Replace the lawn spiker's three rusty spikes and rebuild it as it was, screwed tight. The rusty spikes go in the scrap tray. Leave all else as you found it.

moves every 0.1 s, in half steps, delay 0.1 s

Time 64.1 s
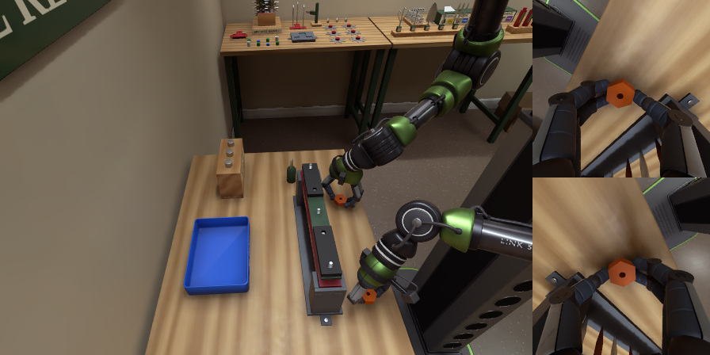C543 R548668397500600500588500452029t500477644i512523646m488524646e629587439 L550669324500600500415500447029t500522644i512476646m488477646e635586292

R500480500t500498500i500504500m500504500 L500476500t500503500i500497500m500497500
R500452500500498500500t500492500i500509500m500508500 L500452500t500508500i500493500m500492500
R500418500500490500500t500490501i500509500m500508500 L500418500500510502500t500510501i500492500m500491500
R502394500500480500500 L502394500500518502500t500509501
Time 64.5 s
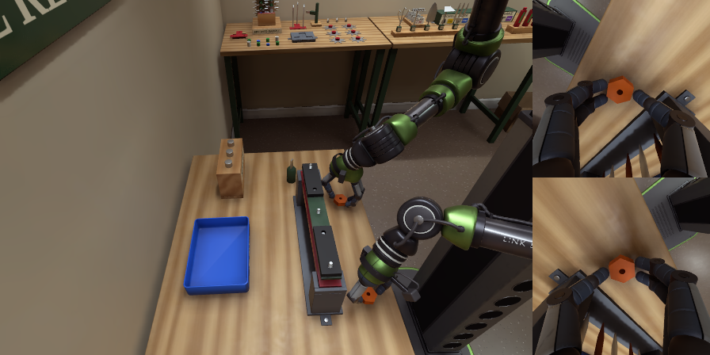C543 R548665397500600500588500452038t500473644i512528646m488529646e629587439 L550665324500600500415500448037t500527644i512472646m488473646e636586291

R500376500500472500500t500495501 L502376500500526500500
R500370500500470500500 L498370502500530500500
R486370490500466500500 L486372510500534500500
R468380478500464500500 L468382522500536500500
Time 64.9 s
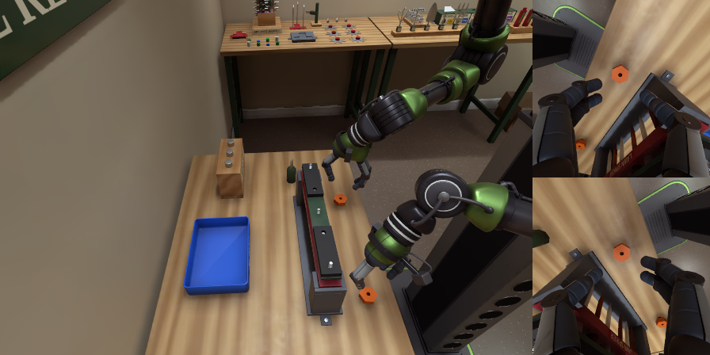C543 R548645397500600500594500465052t500465645i512535646m488534646e634585441 L550645324500600500409500459052t500535645i512466646m488466646e641583290

R438410457500462500500 L438412539500538500500t500501500
R415444439500464500500 L411444555500538498500
R401476429502466500500 L397474563500534500500
R403496431500470500500 L399496563500530500500
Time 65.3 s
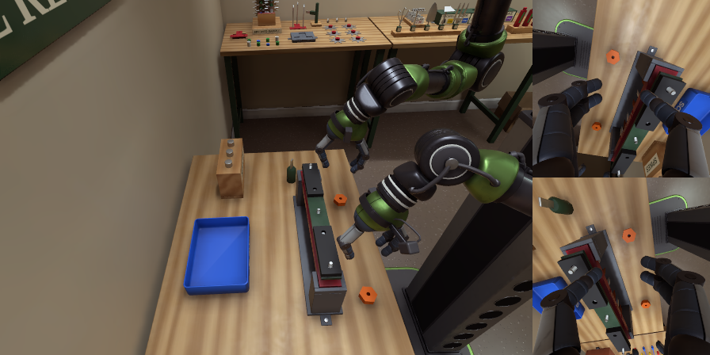C543 R539628391500600500599500487053t500465645i512535646m488534646e627589435 L541628330500600500402500481053t500536645i512466646m488466646e634587295

R423520445500478500500 L421522551500522500500
R450540461500486500500 L450540535500514500500
R478550480500492500500 L476548520
R494546492 L494546508
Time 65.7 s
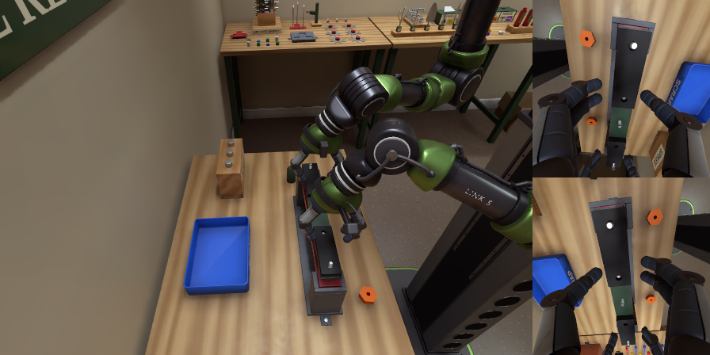C543 R524631380501600501600499501053t500465645i512535646m488534646e613592426 L526631339501600500400501496053t500536645i512466646m488466646e619591303

R502530498 L502530502502502502500
R502514500498500502500
hold
L500500500500500500500
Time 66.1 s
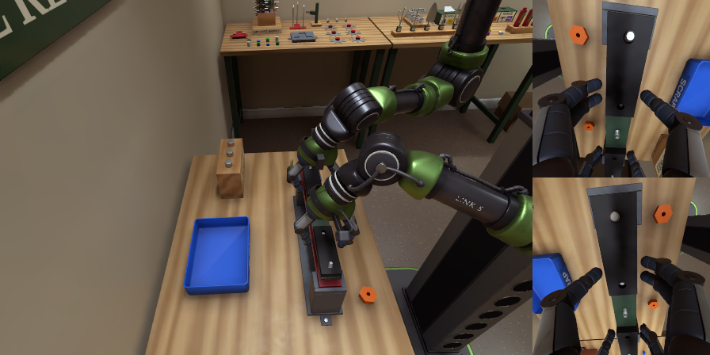C543 R524637379500600500600500503053t500465645i512535646m488534646e613592425 L525637340500600500400500497053t500536645i512466646m488466646e619591303

hold
L502500500
hold
hold
R504498500 L504498500
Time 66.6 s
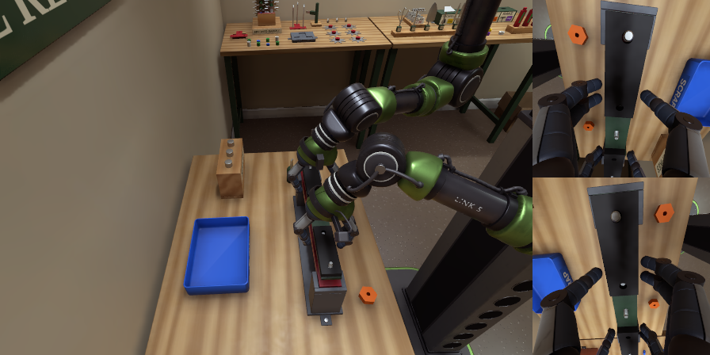C543 R523637379500600500600500503053t500465645i512535646m488534646e613592426 L525637340500600500400500497053t500536645i512466646m488466646e619591303

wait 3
R502498500500502500500t500508500i500492500m500492500 L502500500500498500500t500492500i500508500m500508500
Rt500512500i500489500m500489500 Lt500488500i500512500m500512500
Ri500488500m500489500 Lt500489500m500511500
Rt500507498i500494499m500495499 Lt500492498i500506499m500506499
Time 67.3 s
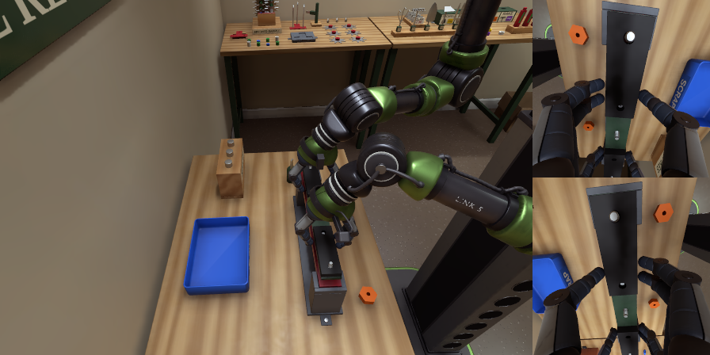C543 R523637379500600500600500502041t500471645i512529646m488529646e613592426 L525637340500600500400500497041t500530645i512471646m488471646e619591303

R502500500500498500500t500518493i500487496m500486496 L502498500500502500500t500481493i500513496m500514495
R502496500t500530486i500478492m500478492 L502496500t500470486i500523491m500523491
R504480500t500530486i500476491m500476491 L502480500t500470486i500525491m500525491
R506460500t500530487i500474491m500473491 L504460500t500469486i500526490m500527490
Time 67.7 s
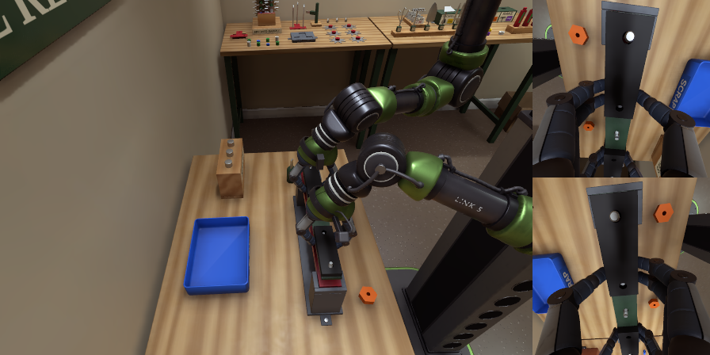C543 R523637379500600500600500503034t500475644i512526646m488526646e613592426 L525637340500600500400500497034t500525644i512474646m488474646e619591303

R512440500 L510438500t500470487
R526432500 L524430500i500527490
R560446503 L560446503
R596472503 L596474503
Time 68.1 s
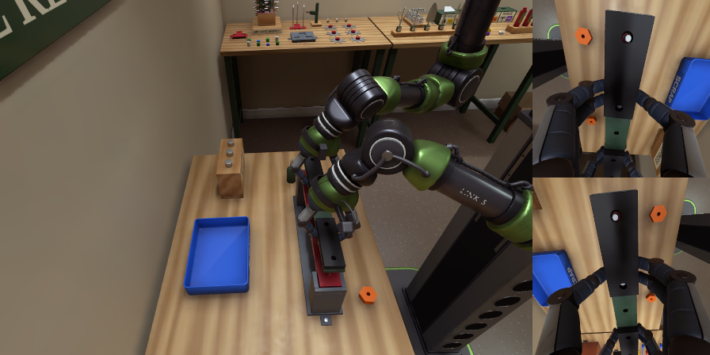C543 R525629379500600500600500503033t500475644i512526646m488526646e613592426 L526629340500600500400500497033t500525644i512474646m488474646e619591303

R616506503 L616506503
R614532503 L614532501
R584568503 L584566501
R552598503 L552596501
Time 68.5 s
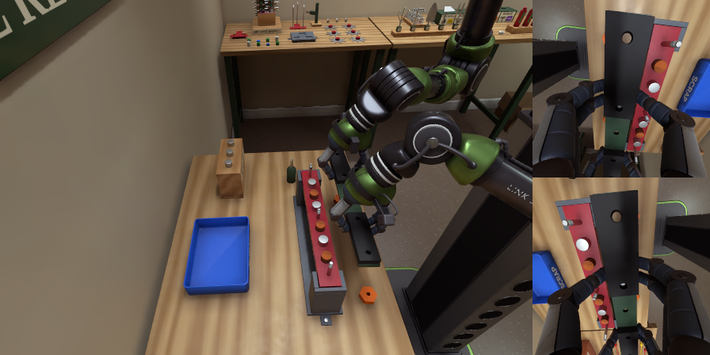C543 R542627380500600500600500503033t500475644i512526646m488526646e623589437 L543628341500600500400500497033t500525644i512474646m488474646e630588292

R522618500 L522618500
R508622500 L508624500
R502616500500500500500 L502616500
R502602502 L502602500
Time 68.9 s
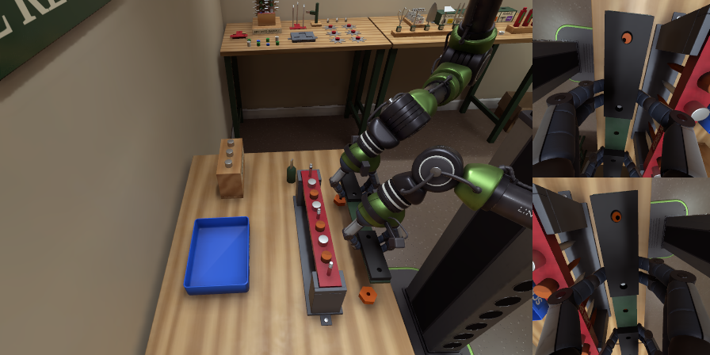C543 R549646380500600500600500503033t500475644i512526646m488526646e626587442 L550646341500600500400500497033t500525644i512474646m488474646e633585286

R502578502 L502578500
R502556500 L502556500
R502540500 L502540500
R502530500 L502530498
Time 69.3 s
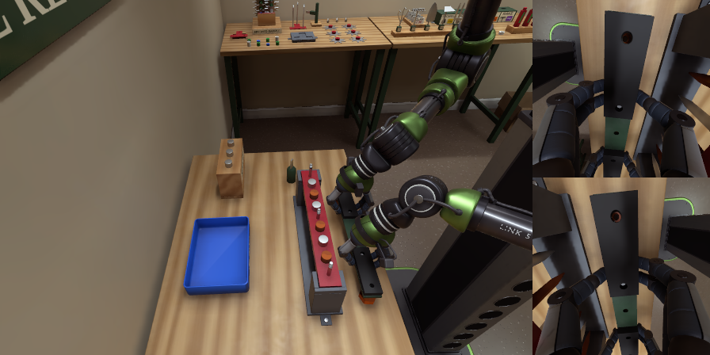C543 R549662380500600500600500503033t500475644i512526646m488526646e625588441 L550662341500600500400500497033t500525644i512474646m488474646e632586288

R502520500 L502518500
hold
hold
hold
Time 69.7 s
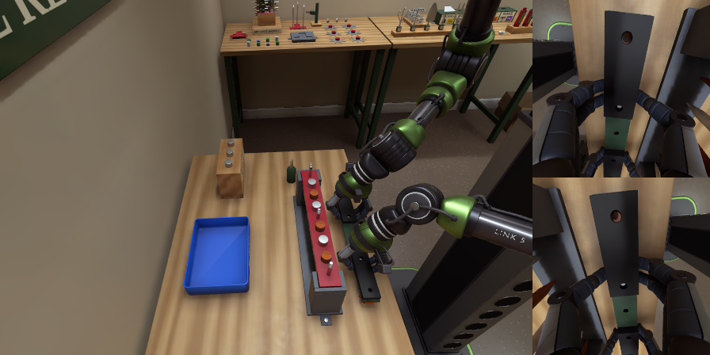C543 R549666380500600500600500503033t500475644i512526646m488526646e624588441 L550666341500600500400500497033t500525644i512474646m488474646e631586288

hold
L500498500
R500500500500502500500t500515495i500486496m500486496 L500500500500502500500t500485495i500514496m500514496
Rt500501500i500499500m500499500 Lt500501500i500501500m500501500
Rt500499500i500501500m500501500 Lt500501500i500499500m500499500
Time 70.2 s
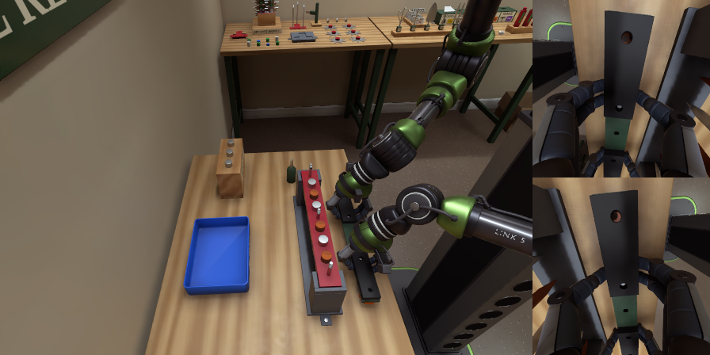C543 R549666380500600500600500502034t500475644i512526646m488526646e624588441 L550666341500600500400500498034t500525644i512474646m488474646e631586288

Rt500498500i500503500m500503500 Lt500502500i500497500m500497500
R500490500t500497500i500504500m500504500 Lt500502500i500496500m500496500
R500468500500498500500t500494500i500506500m500506500 L500500500500498500500t500506500i500494500m500494500
R500438500500500500500t500494501 Lt500506501
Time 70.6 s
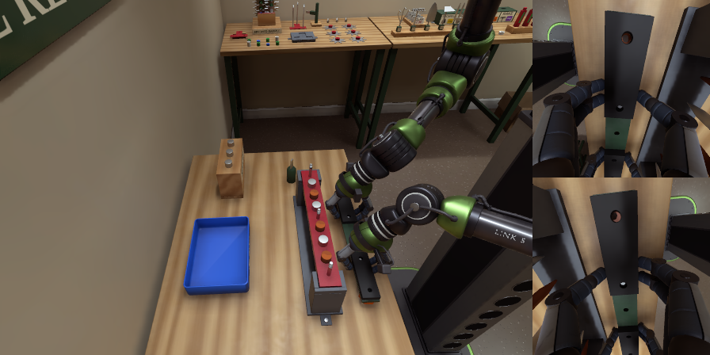C543 R549665380500600500600500502041t500471644i512530646m488530647e624588441 L550666341500600500400500498041t500529644i512470646m488470646e631586288

R502410502500506500500t500495501
R502390500500510500500
R502378500500512500500
R494376502500512500500 Lt500501500
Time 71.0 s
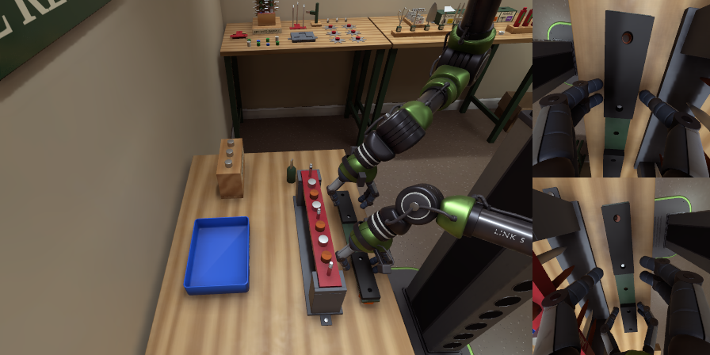C543 R549649380500600500600500499051t500466645i512534646m488534646e626587442 L550666341500600500400500497050t500534645i512467646m488467646e631586288

R484378506500514500500
R460396518502514500500 L502488500
R428426529502516500500 L502470500
R402458541502514498500 L500442500
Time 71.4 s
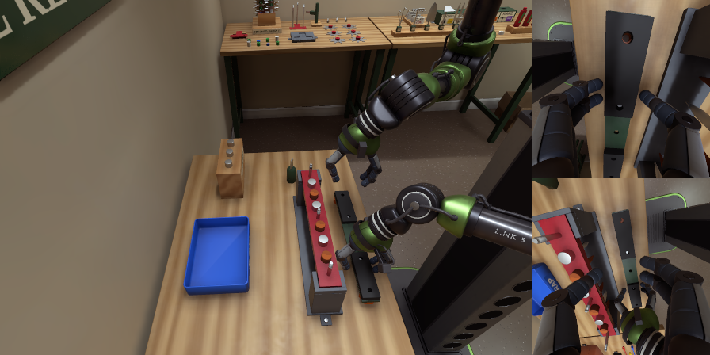C543 R545629382500600500600500490051t500466645i512534646m488534646e624588440 L550665341500600500400500497051t500535645i512467646m488467646e631586288

R385482547500514500500 L500416500500496500500
R381494549500514500500 L500396500500492500500
R381498551500514502500 L500384500500488500500
R381500551502512502500 L498378504500488500500
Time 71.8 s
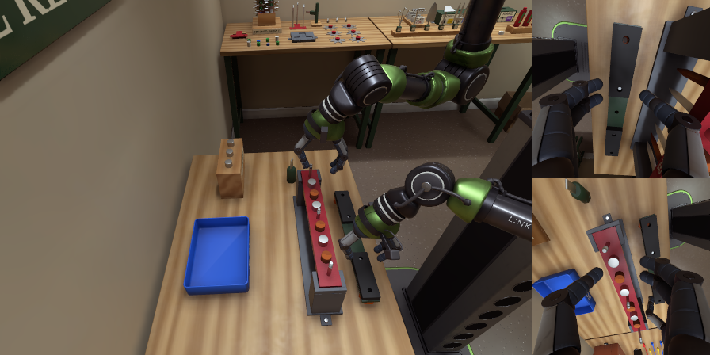C543 R525626389501600499598499482051t500466645i512534646m488534646e617591427 L550650341500600501400500494051t500535645i512467646m488467646e633586286

R381500551502512502500 L496378510498488500500
R381500549502512502500 L482392530498486500500
R381498549500514502500 L461420556498486500500
R381498551500514502500 L443450579500486498500
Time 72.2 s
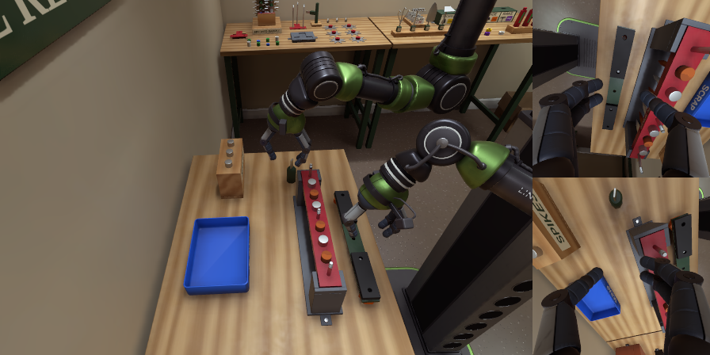C543 R504626398500600500597500474051t500466645i512534646m488534646e602593419 L548630344499600500401499486051t500535645i512467646m488467646e630587287

R381498551500514500500 L433476593500486498500
R383500551500512500500 L429490601500486500500
R383498551500512502500 L429498601500488500500
R391504547502512502500 L431500599500488500500
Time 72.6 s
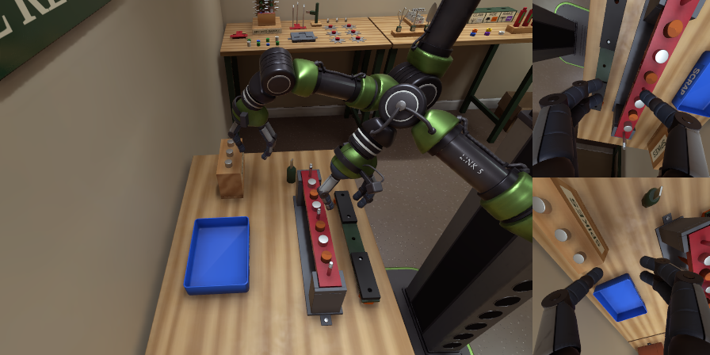C543 R483626407501600499594499467051t500466645i512534646m488534646e584590416 L536626360500600500402500478051t500535645i512467646m488467646e613592302

R404518541502512502500 L433504597500488500500
R430530529 L445518579500490500500
R460538516500504502500 L465538550
R486532506 L488550522
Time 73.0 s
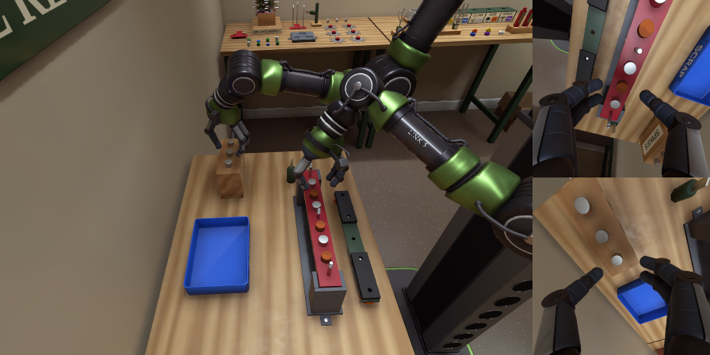C543 R466630414501600500592499461051t500466645i512534646m488534646e569585416 L524628376501600499404501472051t500535645i512467646m488467646e599592317

R500518500 L500548504
L504540498502500502500
L502534496
L502526498
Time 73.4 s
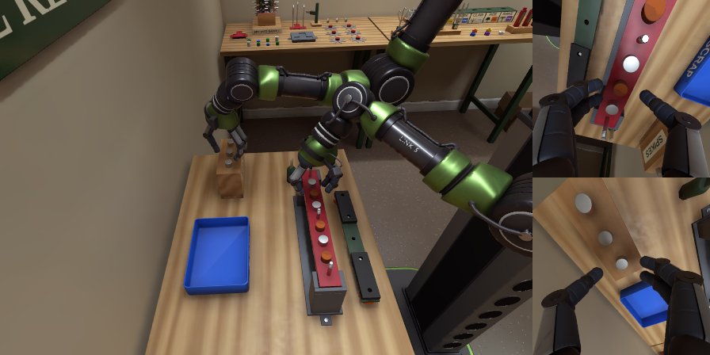C543 R466633414500600500592500461051t500466645i512534646m488534646e568585416 L524636377500600500404500471051t500535645i512467646m488467646e597592319

hold
hold
L502500500
hold
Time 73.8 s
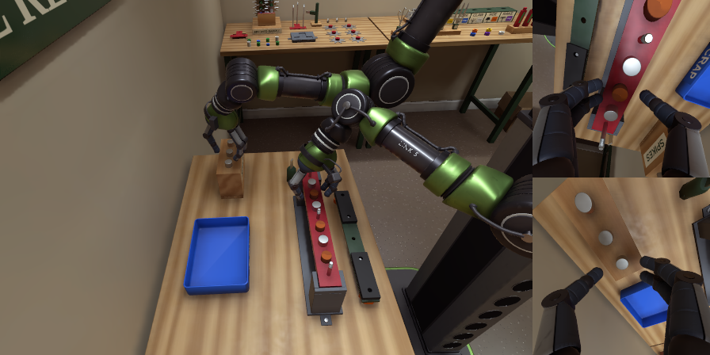C543 R465633414500600500592500461051t500466645i512534646m488534646e568585416 L523639377500600500404500471051t500535645i512467646m488467646e598592318

hold
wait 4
R500498498 L500498498
hold
hold
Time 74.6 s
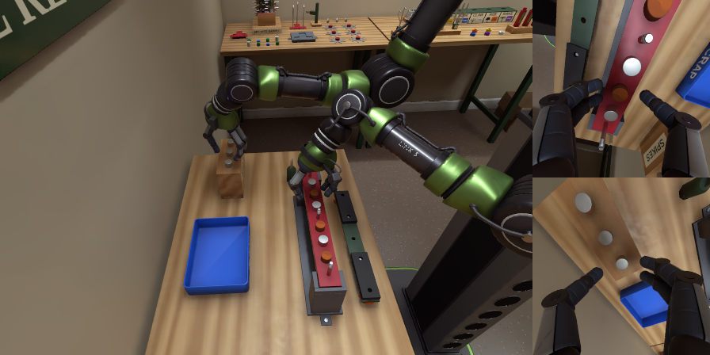C543 R465633414500600500592500461051t500466645i512534646m488534646e568585416 L523639377500600500404500471051t500535645i512467646m488467646e598592318

hold
R500512496t500504500i500496500m500496500 Lt500496500i500504500m500504500
R498524494t500505500i500490500m500495500 L502498500500502500500t500490500i500505500m500505500
R498534494i500495500m500495500 Lt500496500
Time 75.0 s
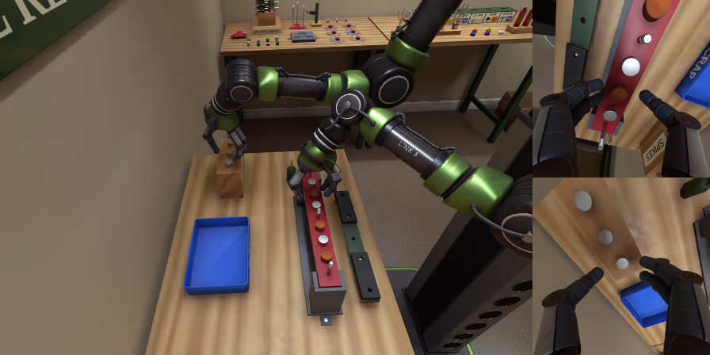C543 R465634414500600500592500461050t500466645i512533646m488533647e567585416 L523639377500600500404500471050t500534645i512467646m488467646e598592318

R498532496t500505500i500495500m500495500 L502498500500500500500t500495500i500505500m500505500
R500530498t500505500i500497500m500495500 Lt500497500i500505500m500505500
R502526498t500501500i500499500m500499500
Rt500508498i500493499m500493499 Lt500492498i500506499m500506499
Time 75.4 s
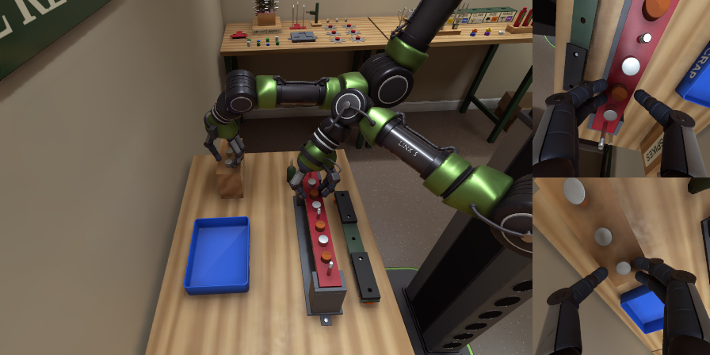C543 R464640413500600500592500461035t500473645i512525646m488526647e567585416 L523639377500600500404500472035t500526645i512474646m488474646e598592318

R504508500t500502500i500499500m500498500 Lt500499500i500501500m500501500
Rt500509498i500494499m500493499 Lt500492498i500506499m500506499
R502500500t500498501i500501500m500501500 Lt500503501i500499500m500499500
Li500499501m500499501
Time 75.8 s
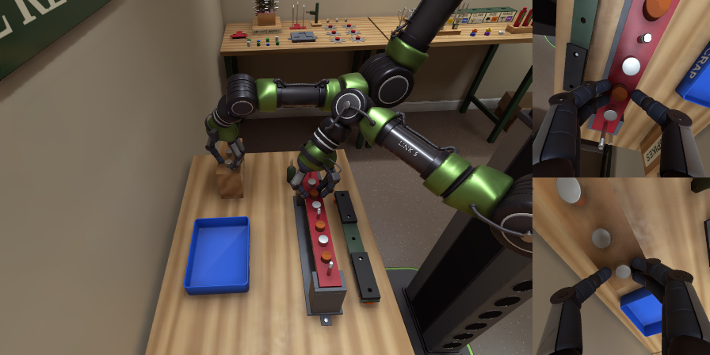C543 R465642413500600500592500461025t500479644i512521646m488522646e567585416 L523639377500600500404500472025t500520644i512478646m488478646e598592318

Ri500503501
hold
hold
R502498498500502500500t500505500i500495500m500492500 Lt500492501i500506500m500506500
Rm500490500 L502500498500502500500t500490501
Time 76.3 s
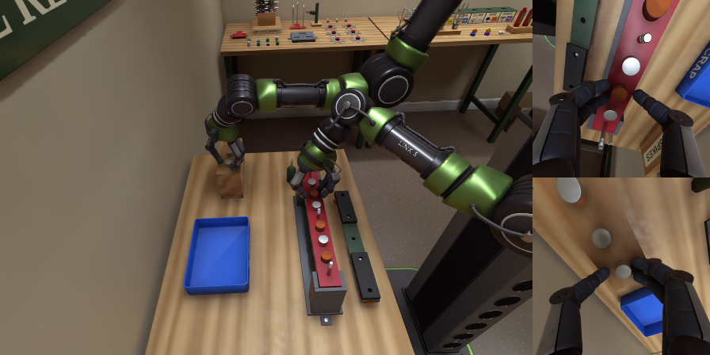C543 R464642413500600500592500461031t500475645i512524647m488524646e567585416 L523639377500600500404500472031t500525645i512476647m488476647e598592318

Ri500495500m500496500 L502500498500500500500t500495500i500506500m500506500
Rt500505500i500495500m500496500 Lt500496500i500506500m500506500
R502498500i500495500m500497500 Lt500492497i500506498m500506498
Rt500501500i500499500m500499500 L502498500t500484494i500511496m500511496
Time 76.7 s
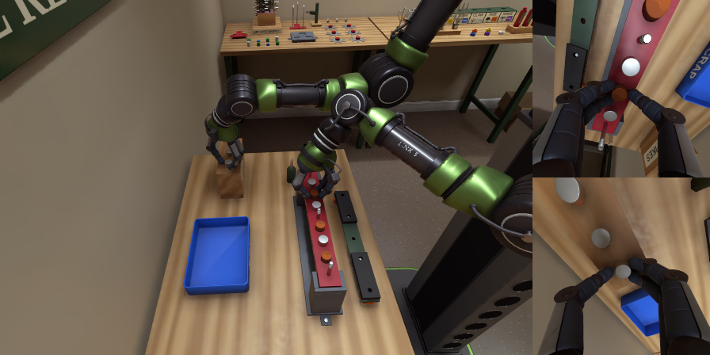C543 R464642413500600500592500460018t500482645i512518647m488516646e567585416 L523639377500600500404500472016t500517646i512484647m488484647e598592318

Rt500507497i500494498m500495498 Lt500488495i500508497m500508497
Rt500514494i500488495m500490496 Lt500490496i500508497
Rt500513495i500489496
Rt500514494i500487495m500489496 L502494500t500492497
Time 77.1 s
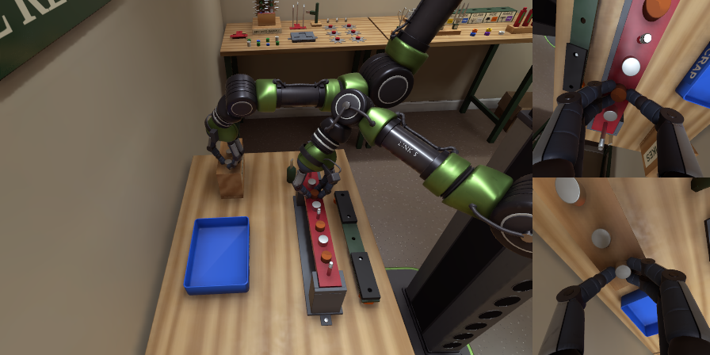C543 R464642413500600500592500460012t500485644i512516646m488513645e567585416 L523639377500600500404500472012t500514645i512484646m488485646e598592318

Ri500486495 L502476498
R502494498t500515494i500485495m500489496 L502452498i500507497
R502476498 L502422500m500506498
R502452498t500514494i500486495 L500398500
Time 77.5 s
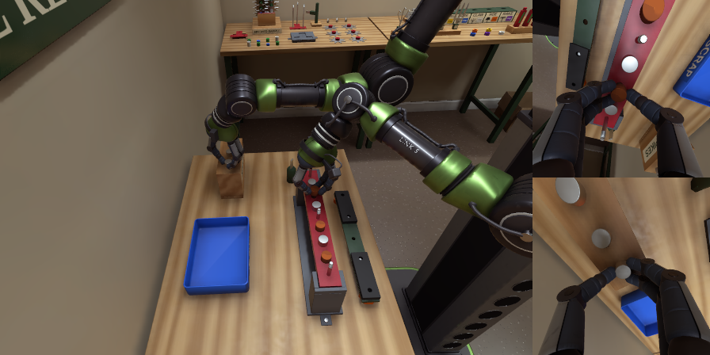C543 R465642413500600500592500460011t500486644i512515646m488512645e567585416 L523634377500600500404500472012t500514645i512484646m488485646e598592318

R502420500 L498382500
R502396500t500512495i500487495m500491497 L486384498502498502500t500491496i500508497m500508497
R502380500t500514494i500486494m500490496 L452416493510496504500t500490496i500509497
R508378494500498500500t500515493i500485494m500489496 L414458487520494508500
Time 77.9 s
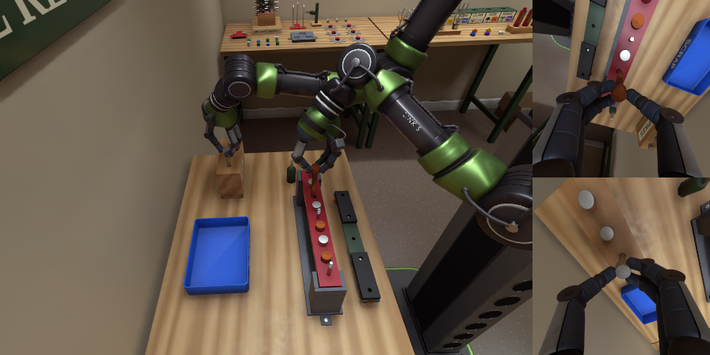C543 R465628413500600500592500460011t500486644i512515646m488512645e566584416 L521615377499600501404500471012t500514645i512484646m488485646e594591322

R536408472500494500500t500516492i500484493m500488495 L388496473526494510500
R569444449500490500500t500516493 L382518461528492510500
R597474431502488498500t500515493 L387530453528492510500
R607482425502486500500t500516493 L391536449528492512500
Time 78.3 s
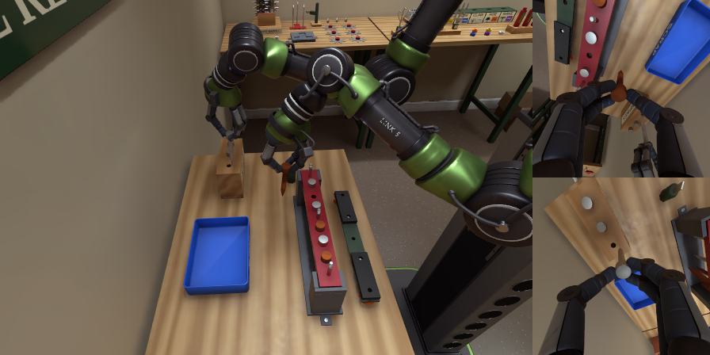C543 R471614408500600500593500463010t500486644i512515646m488512645e568585415 L502614373495599516406500467012t500514645i512484646m488485646e588590323

R609486423500486500500 L391538447528492512500
R607488423500486498500 L391538447528492512500
R605490425500486498500 L389540447528492512500
R605492425500486498500 L389540449528492512500
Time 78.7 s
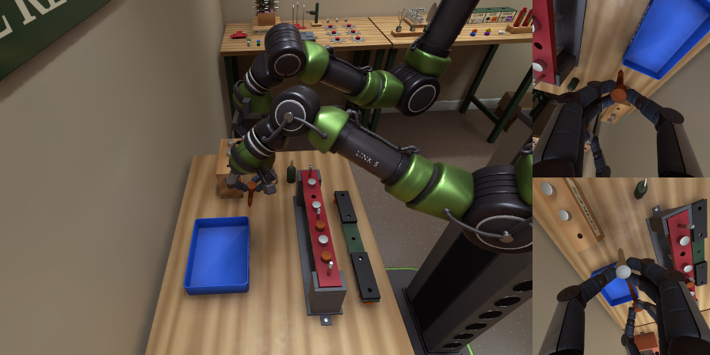C543 R488612396499600500595501470010t500486644i512515646m488512645e582589413 L485620366488595529407500463012t500514645i512484646m488485646e583589320

R609494427498486498500 L387540447528492514500
R611494433498486498500 L393542449528492514500
R611496445498488498500 L409552455528490512500
R602498457500488500500 L430564465526492512500
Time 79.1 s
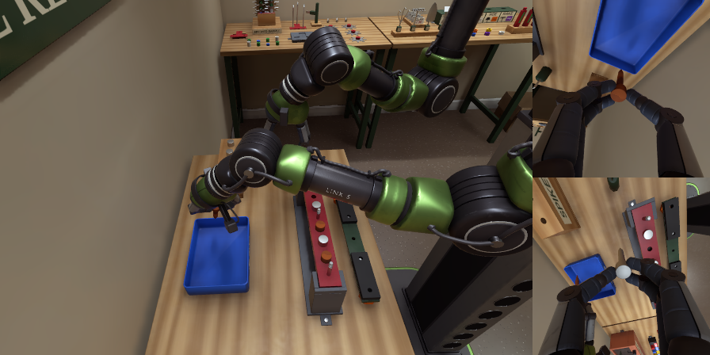C543 R508610382500600500598500480010t500486644i512515646m488512645e594592415 L463628356480587546409500459012t500514645i512484646m488485646e575587318

R584500471500490500500 L458564478520492510500
R562502481 L480552490514494508500
R536500490 L496532496508496504500
L502516500
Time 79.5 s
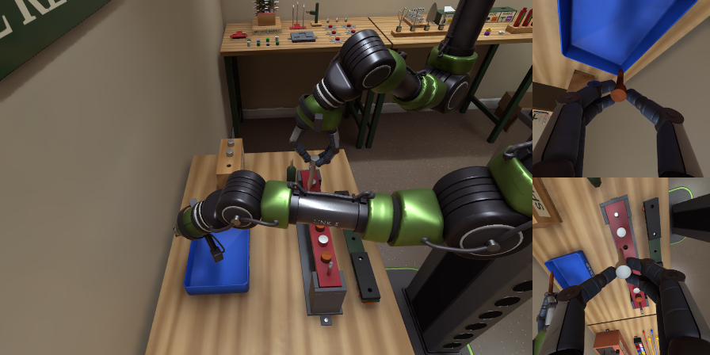C543 R522611377499600500599501485010t500486644i512515646m488512645e603593419 L455638352473580554411501455012t500514645i512484646m488485646e570586316

hold
hold
hold
hold
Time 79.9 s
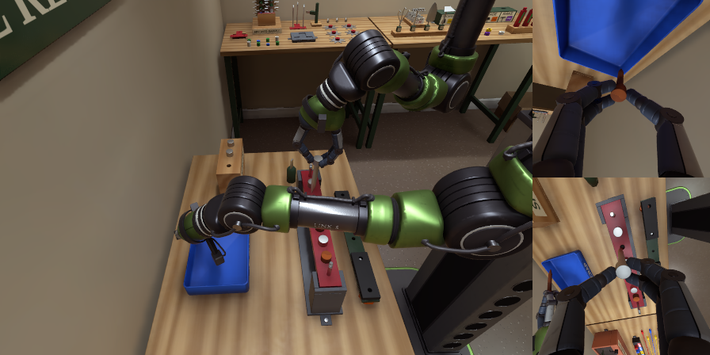C543 R523611377500600500599500485010t500486644i512515646m488512645e604593420 L455639352473579555411501455012t500514645i512484646m488485646e571586315

hold
R504500502
L502496502
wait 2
Rt500515494i500483493
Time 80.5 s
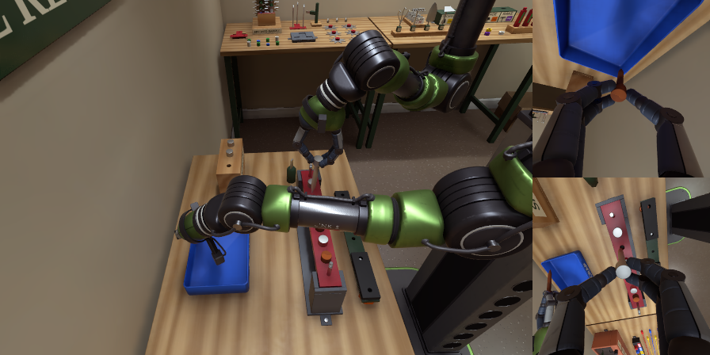C543 R523611377500600500599500485010t500486644i512515646m488512645e604593420 L455639353473579555411501455012t500514645i512484646m488485646e571586315

hold
hold
R508514498500498500500 L504516500
R510530496 L504534500
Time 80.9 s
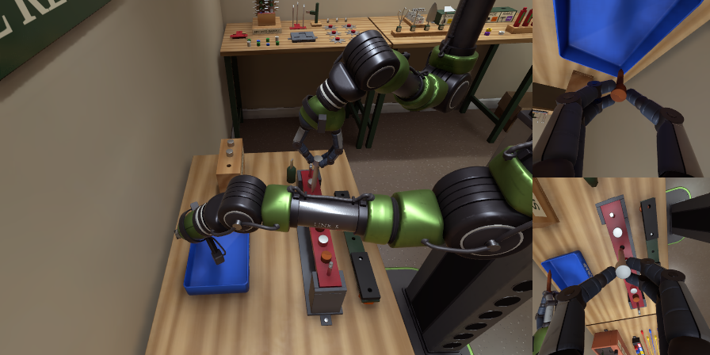C543 R523611377500600500599500485011t500486644i512515646m488512645e604593420 L455639353473579555411501455012t500514645i512484646m488485646e571586315

R510550498 L504552498
R504562500t500514494i500484493 L504556496
R500578502 L510552484
R498590502 L514544474
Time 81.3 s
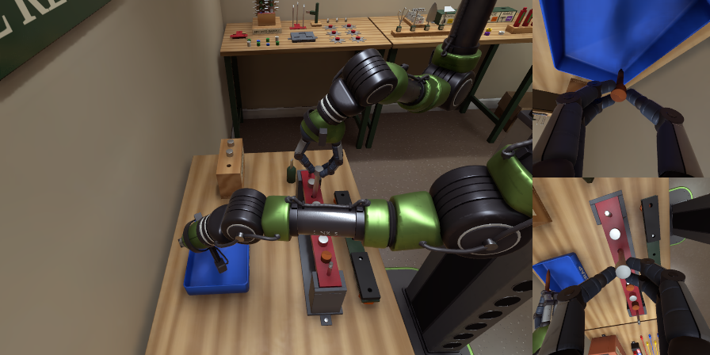C543 R524620377500600500599500486011t500486644i512515646m488512645e607592422 L455648352473579555411501455012t500514645i512484646m488485646e570585316

R498586502 L518540468
R500572502 L518542468
R500552500 L516540474
R500538502 L512536480500500500500
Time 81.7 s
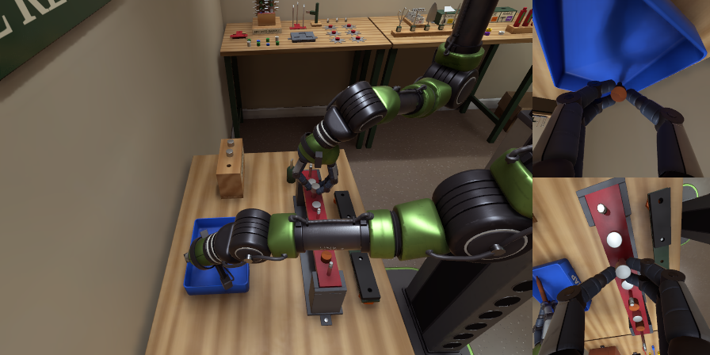C543 R524635377500600500599500486011t500486644i512515646m488512645e610592424 L458656347473579555411501455012t500514645i512484647m488486646e571586314

R500522502 L508524488
hold
Lt500489496i500511496
hold
